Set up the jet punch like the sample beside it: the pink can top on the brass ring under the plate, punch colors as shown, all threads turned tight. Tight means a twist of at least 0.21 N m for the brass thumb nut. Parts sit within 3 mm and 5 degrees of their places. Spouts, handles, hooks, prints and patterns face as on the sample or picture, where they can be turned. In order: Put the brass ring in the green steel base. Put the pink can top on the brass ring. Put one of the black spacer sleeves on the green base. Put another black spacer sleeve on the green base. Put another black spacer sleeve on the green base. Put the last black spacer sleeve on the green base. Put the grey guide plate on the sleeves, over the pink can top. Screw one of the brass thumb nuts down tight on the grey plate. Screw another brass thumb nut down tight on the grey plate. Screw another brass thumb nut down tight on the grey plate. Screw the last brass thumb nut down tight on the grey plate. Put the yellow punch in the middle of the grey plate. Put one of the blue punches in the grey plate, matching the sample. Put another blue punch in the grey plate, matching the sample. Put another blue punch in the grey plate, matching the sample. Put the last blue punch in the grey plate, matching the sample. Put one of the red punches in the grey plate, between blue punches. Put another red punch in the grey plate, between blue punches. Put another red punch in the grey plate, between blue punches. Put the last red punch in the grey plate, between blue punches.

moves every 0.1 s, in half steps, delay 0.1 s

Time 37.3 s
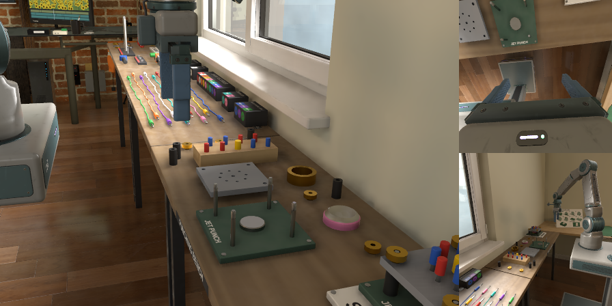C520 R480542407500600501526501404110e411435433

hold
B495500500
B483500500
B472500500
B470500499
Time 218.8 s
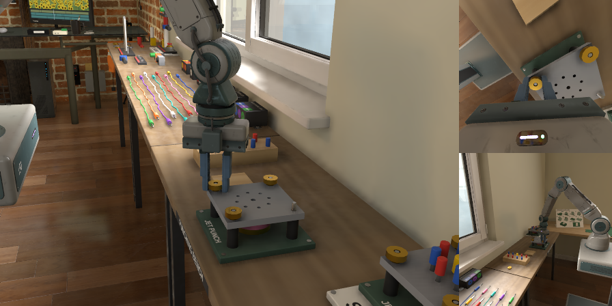C520 R493590443500600500596500473025e444459457

R498500500500608500500
R496500499500608500500e501512545
R496500501502608500500
R496500501500608500500
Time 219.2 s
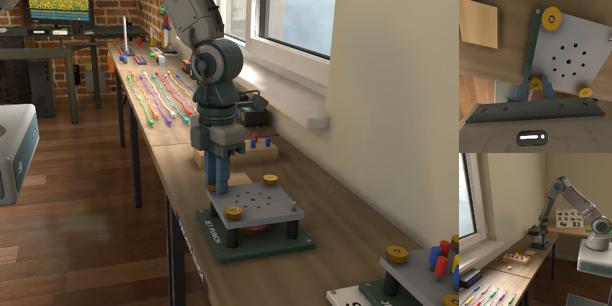C520 R494590443500600500538500408025e444462468

R496500501500610500500e498518548
R495500503500610500500
R495500503502608500500
R495500503502608500500e499522544
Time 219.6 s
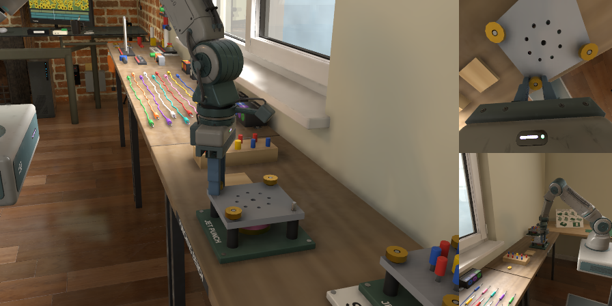C520 R494590442500600500469500405025e444465475

R495500505502608500500
R495500505502610500500
R495500507502610502500
R495500507502608500500e500528540
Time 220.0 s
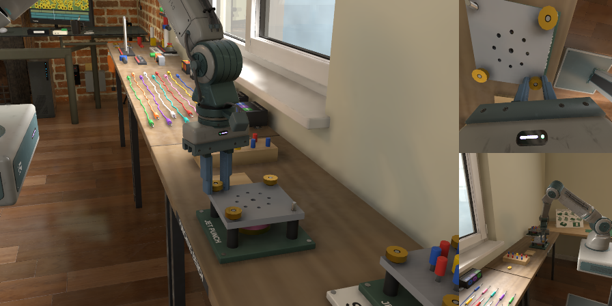C520 R494590442500600499406500467025e444471485

R497500508502608500500e500530540
R497500508502608500500e499530534
R497500508502608500500e497528534
R499500508502608500500
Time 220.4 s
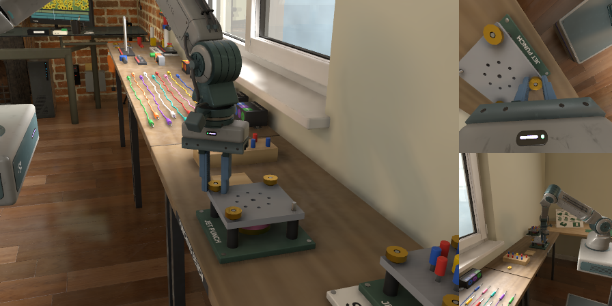C520 R493590442500600499411500545025e444478493

R499500508502608500500
R499500508502608500500
R501502508502610500500e500532526
R501500506502610500500e500532526
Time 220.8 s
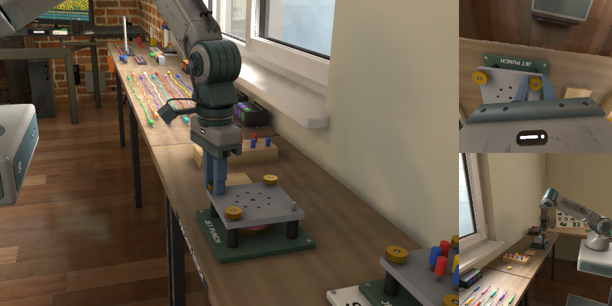C520 R493590442500600499461500592025e444482497

R501502506502606500500
R501502506500600500500
R501502504500588500500
R501502504500554500500e498516510
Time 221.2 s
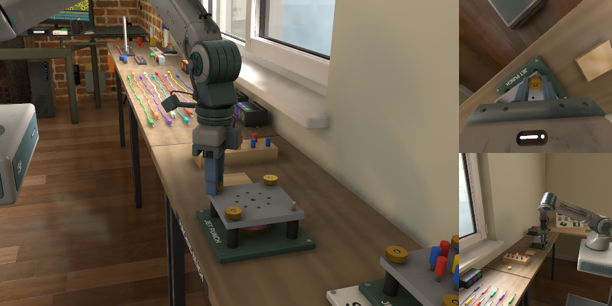C520 R493590442500600500542500591025e444489503

hold
hold
hold
R501502504500462500510
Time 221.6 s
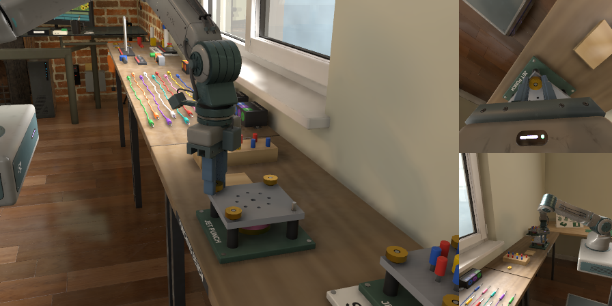C520 R493590443500600500550500587025e444490503

R501502504500424500500e500482490
R500502502500400500500
R498500498500392500500e501474480
R500500498500390500500
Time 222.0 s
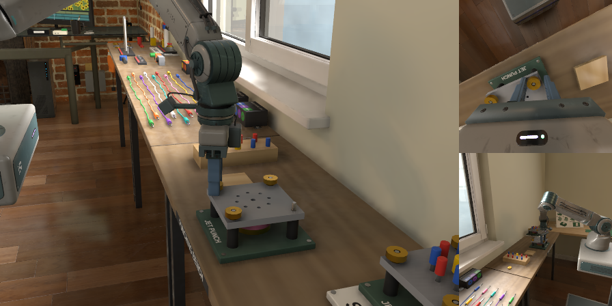C520 R493590443500600500486500599035e444485500

R500502498500390500500e502474476
R500500500500390500500
R500500498500390500500
R502500500500388500500e502472472
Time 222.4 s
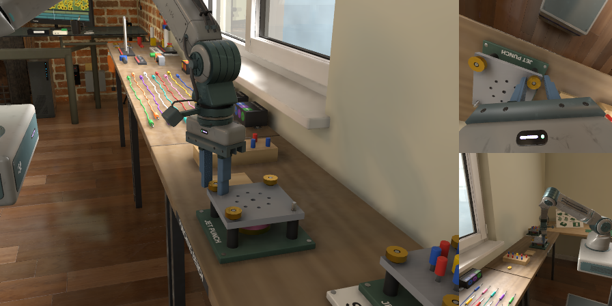C520 R493590443500600500425500566035e444481496

R500500500500388500500
R500500500500390500500
R500500500500390500500e499474465
R500500500500390500500
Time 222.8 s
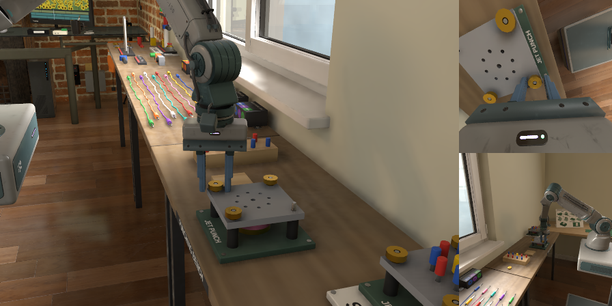C520 R493590443500600500402500481035e444473487

R500500500500390500500
R500500500500390500500
R500500500500390500500e501478466
R504500503500390500500
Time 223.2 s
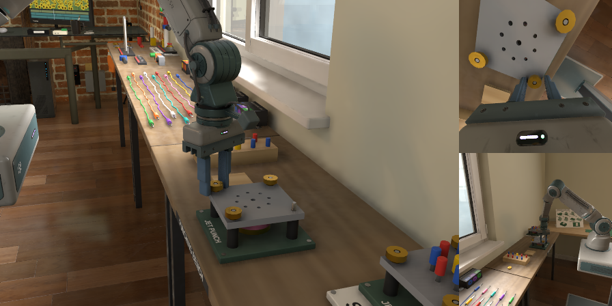C520 R493590443500600500438500421035e444468481

R502502500498390500500
R500500498500398500500
R500500500500412500500
R500500500500446500500
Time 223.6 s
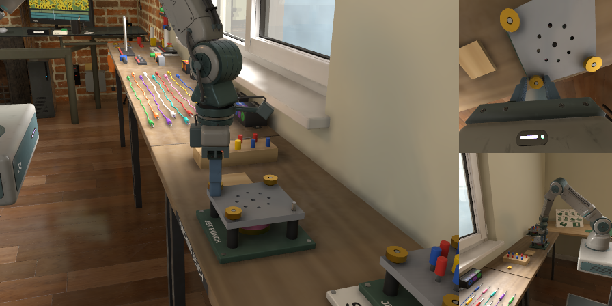C520 R493590443500600500518500402035e444463471

R498500500500480500500
hold
hold
R500500500500538500465
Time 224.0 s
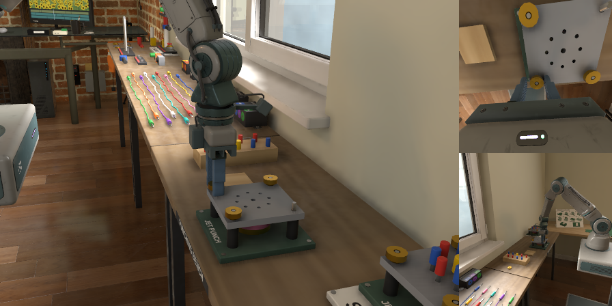C520 R493590443500600500527500404035e444463470

R500500500500576500500e501516535
R500500502500598500500
R499500504500606500500
R499500504502612500500e501526547
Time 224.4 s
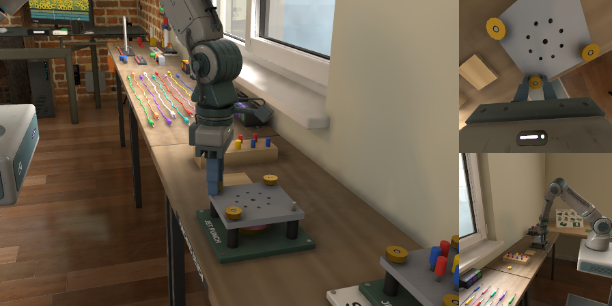C520 R493590442500600500463500407027e444466477

R499500504502612500500
R500502502500610500500
R500502502500610500500
R500502502500612500500e500530540
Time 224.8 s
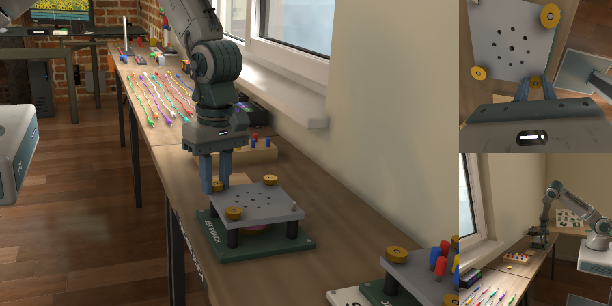C520 R493590443500600500407500464027e444472486

R497502504500610500500
R497502504500602500500
R497502504502590500500e500526528
R497502504502554500500
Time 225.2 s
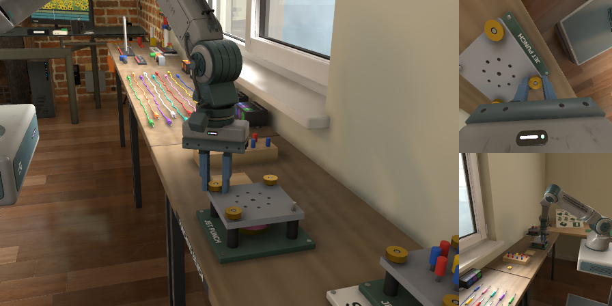C520 R494590442500600500407500537027e444478493

R497502504500520500500
hold
hold
R497502504500534500500
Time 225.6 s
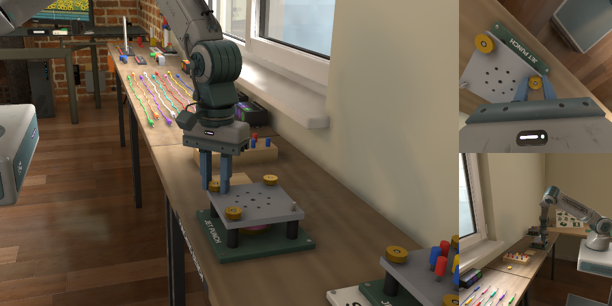C520 R494590442500600500411500545027e444479494

R497502504500568500500
R497502504500584500500
R497502504502580500500e500524522
R497502504502550500500
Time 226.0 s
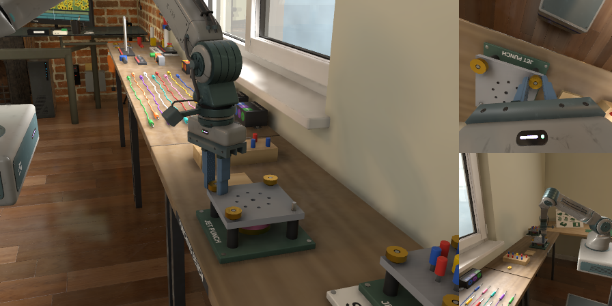C520 R494590442500600500447500585027e444483498

hold
hold
hold
R497502504500530502500
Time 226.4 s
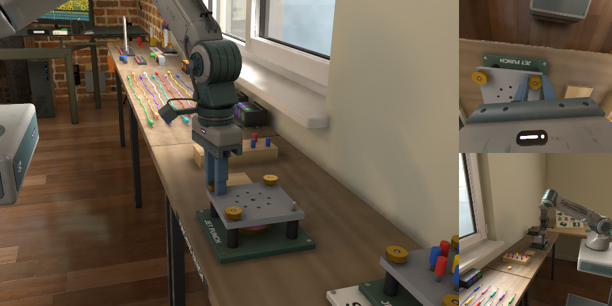C520 R494590442500600500454500589027e444483498

R495502503500554502500
R497502506500542500500
hold
R497502506
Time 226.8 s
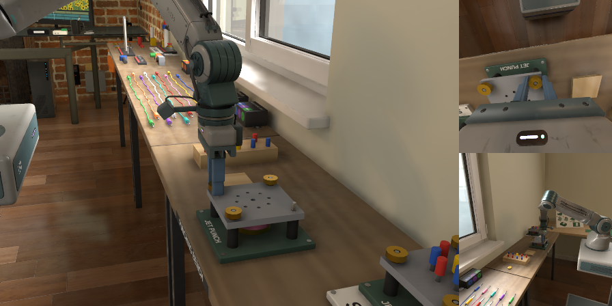C520 R494590442500600499478501598027e444485500

hold
R497502506502506500500
R497502506502536500500
R497502506502568500500e500520514
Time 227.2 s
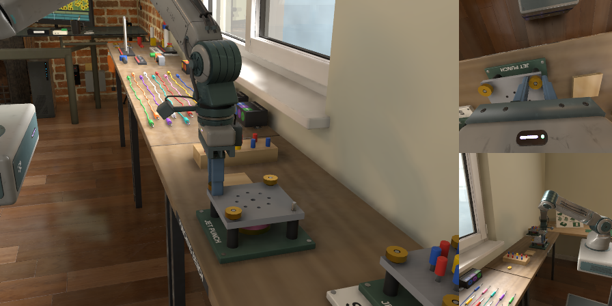C520 R494590442501600499489501599028e444485500

R497502506502582502500
R497502506502578500500
R499502504500550500500
hold
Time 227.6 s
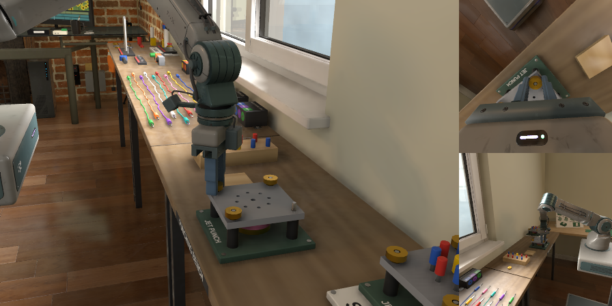C520 R493590442500600500536500593026e444489502

hold
hold
R499502504502502500512
hold
hold
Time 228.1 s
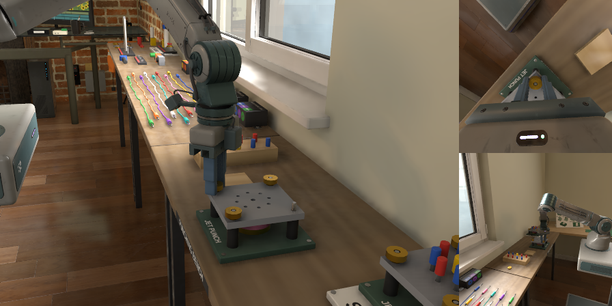C520 R493590443500600500540500592037e444489503

hold
R499492504500498500500
R499474508500494500500
R500464524500482500500e476480512
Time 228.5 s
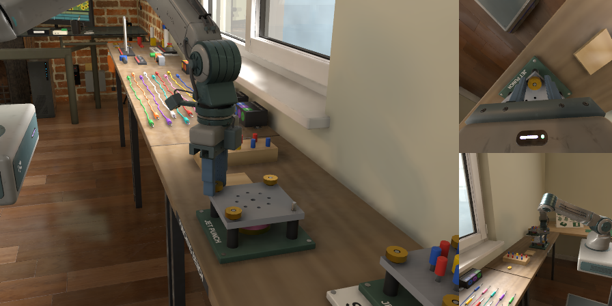C520 R493589443500600500539500592038e442487503

R500466549500466500500e464478523
R500476579500448500510e455476531
R498490599500434500500e452480533
R499502607500426500500e452486533
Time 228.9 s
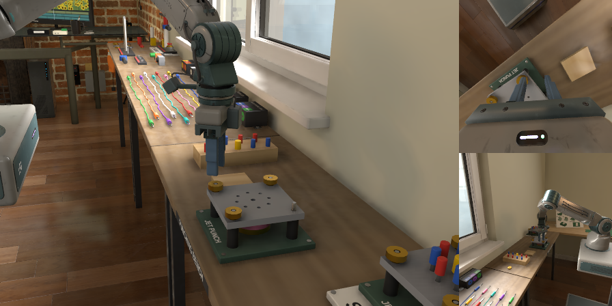C520 R493582456500600500511500599048e433483509

R500508611500424500500e455490531
R498508611500424500500e459494528
R500506611500426500500e462496524
R498506611500426500500e466498521
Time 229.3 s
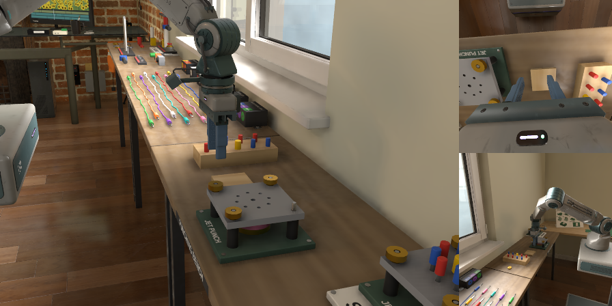C520 R493584477500600500462501593048e426481514

R498508611502424500500e471500520
R499508609502424500500
R501508609500426500500
R500506611500426500500
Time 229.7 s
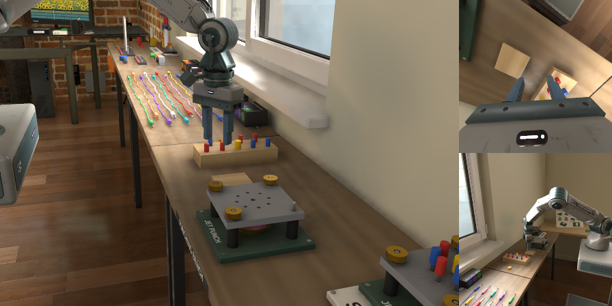C520 R493586503500600500415500552048e418482520

R498506611500426500500
R499512607502426500500e491522517
R499522605502428500500
R500534601500432500500
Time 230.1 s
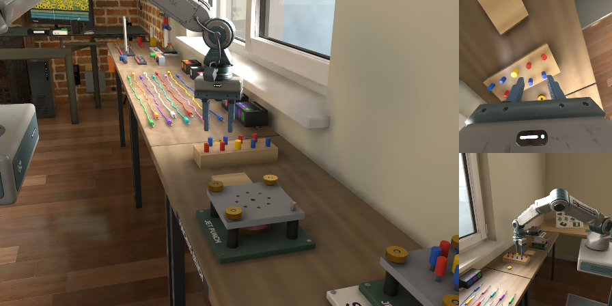C520 R493587524500600500400500506048e417484522

R501544595500436500500
R499548581502446500500
R501544559502460498500
R501528535502476498500
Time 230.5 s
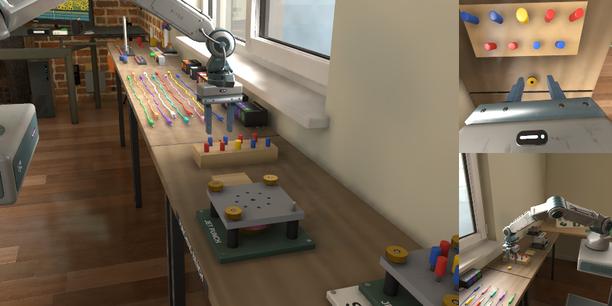C520 R493596544499600499408499460048e419494525

R500512514
R500502502500498500500
hold
hold
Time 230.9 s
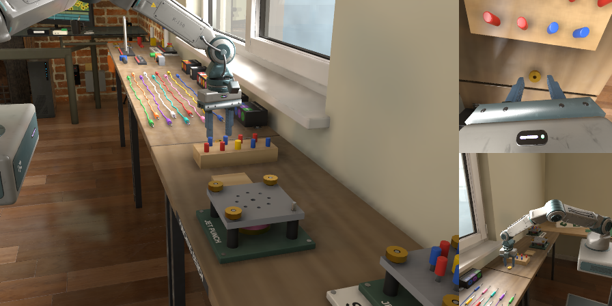C520 R493600549500600500413500450048e420497526

hold
R500520498
R503538496
R503534496
R500516498500500500460
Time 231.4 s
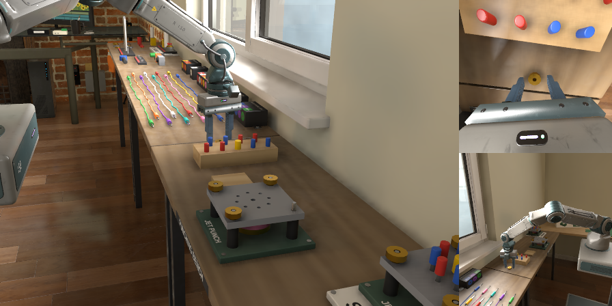C520 R493605548500600500413500450048e421501526

R498504500500500500460
R500500500500500500463
hold
R500496498
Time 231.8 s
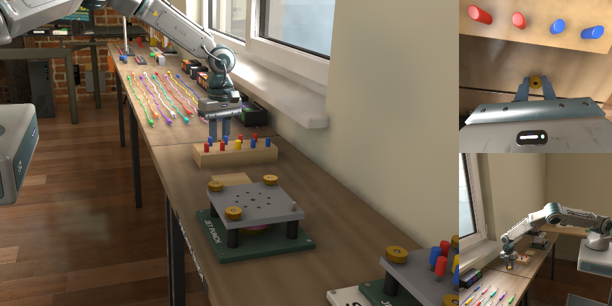C520 R493606548500600500413500450025e421501526

R502482488500494500500
R506462477500486500500e497470491
R513442457500472500500e501452482
R518434438500458500500e507440471
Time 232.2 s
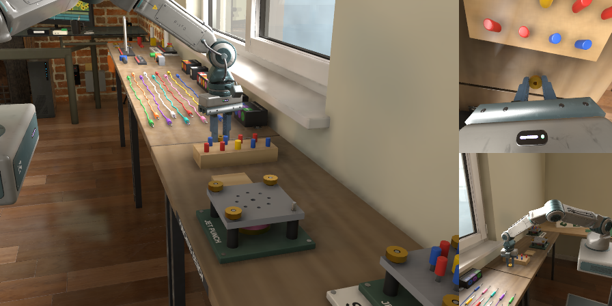C520 R494599544500600500419500441025e421495524

R523438423500448500500
R524450413500442500500
R527466405500436500500
R528480399498430502500
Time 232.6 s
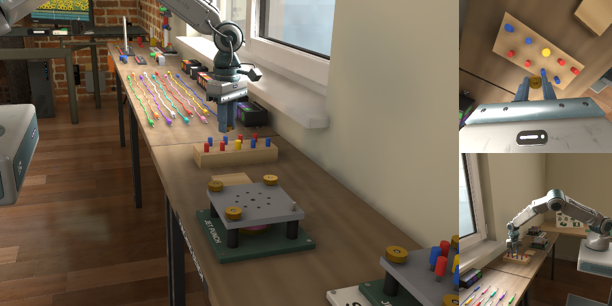C520 R500588526500600501451501413025e426481514

R529490397498428500500
R529492397500428500500e540470442
R529492395500428500500
R529492395498428500500
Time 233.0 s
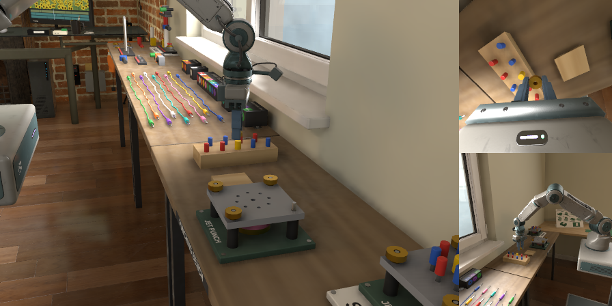C520 R506586503500600500502500400025e435474501

R529492395498428500500
R529492397500428500500
R529494397500428500500
R529492395500428500500
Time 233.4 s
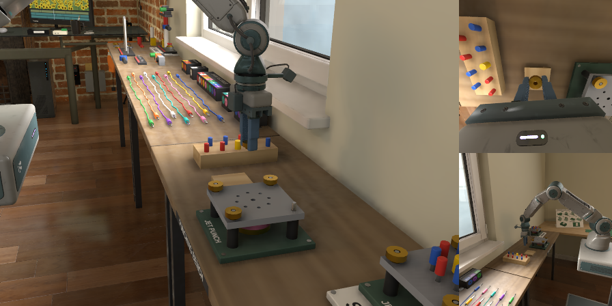C520 R511585484500600500546500411025e441471489

R529492395498428500500e532494428
R529492395498428500500e527498429
R529494397500428500500e528500426
R529494395500428500500
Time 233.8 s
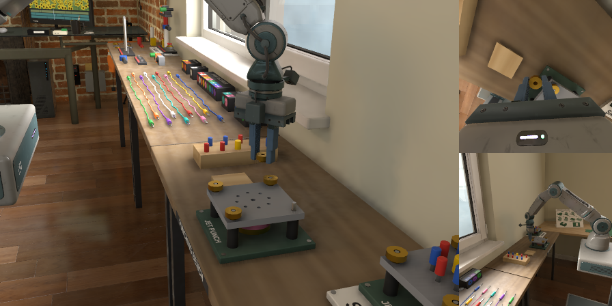C520 R517584462500600500585500447025e448469473

R529498395500428500500
R529500397498428500500
R528500399498430500500
R525504405500434500500
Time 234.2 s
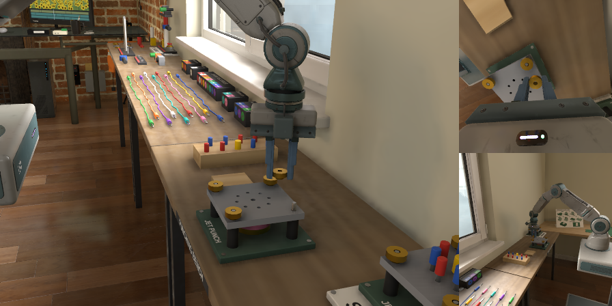C520 R523583440500600500600500498025e454471456

R520508424500448500500
R514510448500464498500
R508508475500482498500
R503502492500494500500
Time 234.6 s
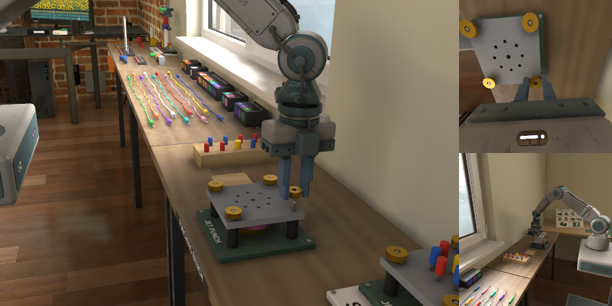C520 R527585425500600500595500532025e457475441

hold
hold
R498504500
R498508500
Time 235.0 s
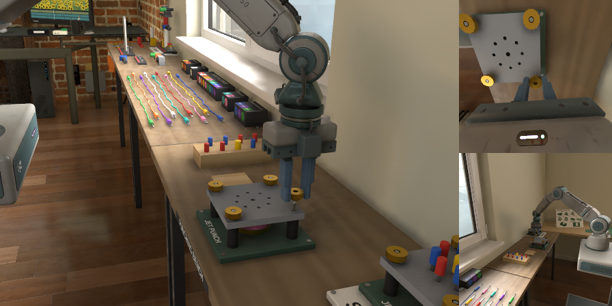C520 R527585425500600500595500533025e457475441

R498514500
R500514500
R500514500
R500510500
